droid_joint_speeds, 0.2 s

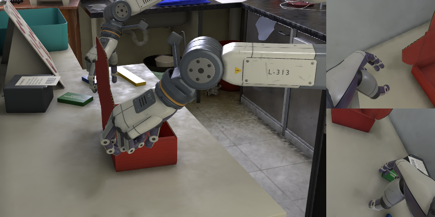R joints 31 53 -51 83 82 -42 -38, 542 -298 819, 0 0 -100, 67 74 0, 79, tips 15 0 124, 23 94 126, 6 94 125, -10 41 66, -21 39 59. L joints 26 51 -35 94 59 -48 29, 580 277 906, -2 -37 -93, -100 3 1, 46, tips 14 -17 124, 24 -77 125, 6 -78 125, -10 -40 66, -21 -39 59. Torso joints 788. Base. Camera 733 1047 1311, -24 -89 -39, -96 27 0

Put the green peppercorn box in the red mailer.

[0.01, 0.00, 0.00, 0.00, 0.00, -0.01, 0.01, 0.17, 0.000, 0.000, 0.000, 0.000, 0.000, 0.000, 0.000, 0.000, 0.000, 0.000, 0.000, 0.000, 0.000, 0.000, 0.000, 0.00, 0.01, 0.00, 0.01, 0.00, 0.00, 0.00, 0.53, 0.000, 0.000, 0.000, 0.000, 0.000, 0.000, 0.000, 0.000, 0.000, 0.000, 0.000, 0.000, 0.000, 0.000, 0.000, 0.000, 0.000, 0.000, 0.00]
